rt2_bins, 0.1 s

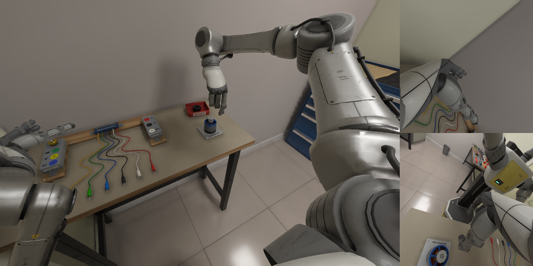R 566 -337 177, 0 -1 -100, -96 26 0, 38, tips 13 13 129, 16 89 129, 7 47 80, -11 44 71. L 616 171 238, 81 -58 -9, -57 -81 15, 104, tips 9 10 133, 25 -112 135, 7 -113 135, -11 -113 131. Base. Head -27 41. Camera 130 -39 509, 67 -34 -66, -45 -89 0

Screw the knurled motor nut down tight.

1 128 128 128 128 128 128 161 128 128 128 128 128 128 128 128 128 128 128 128 128 128 128 128 128 128 0 128 128 128 128 128 128 128 128 128 128 128 128 128 128 128 128 128
